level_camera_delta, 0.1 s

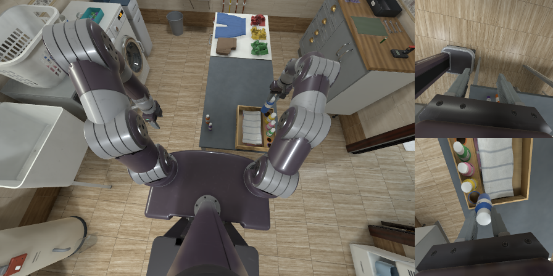R 387 684 513, 0 100 -1, -100 0 9, 31. L -265 660 353, 0 100 0, 10 0 99, 60. Base. Camera 1712, 0 93 36, 100 0 0

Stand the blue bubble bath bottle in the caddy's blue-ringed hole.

R517500498500500500497 L500500500 B500500500
